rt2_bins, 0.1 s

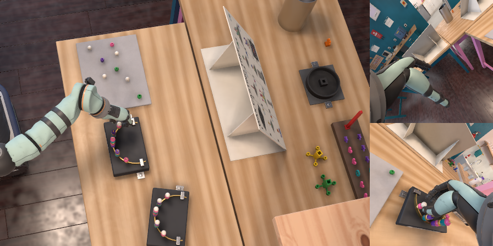R 557 -448 86, 0 0 -100, 89 -46 0, 18, tips 12 24 105, 20 55 105, 5 55 105. L 513 225 315, 0 0 -100, -100 0 0, 81, tips 13 10 103, 18 -89 104, 3 -90 105. Base. Camera 340 -1145 1874, 21 32 -92, 93 -34 9

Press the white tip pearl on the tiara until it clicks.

0 128 128 128 128 128 128 199 128 128 128 128 128 128 128 128 128 128 128 128 128 128 128 0 128 128 128 128 128 128 128 128 128 128 128 128
